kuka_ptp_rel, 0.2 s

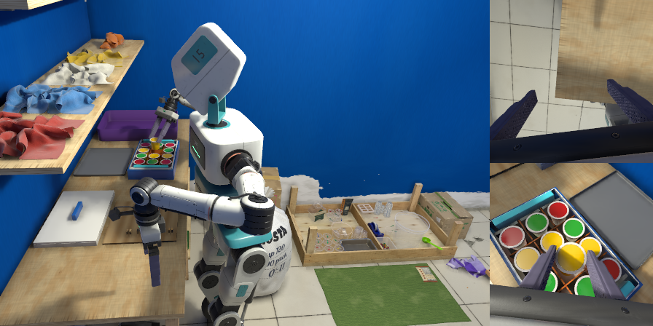R joints 116 134 -95 94 -73 91 -65, 210 -612 128, 53 28 -80, 47 -88 0, 55. L joints 131 72 -124 117 -77 90 -139, 380 350 162, 0 0 -100, 0 -100 0, 128. Torso joints 389. Base. Camera 462 1201 956, -35 -81 -47, -93 37 5

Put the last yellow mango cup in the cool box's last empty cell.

R: PTP_REL {A1 0.21, A2 0.21, A3 -1.36, A4 -0.49, A5 -0.24, A6 -0.96, A7 -0.99}
R: GRIP(52.5)
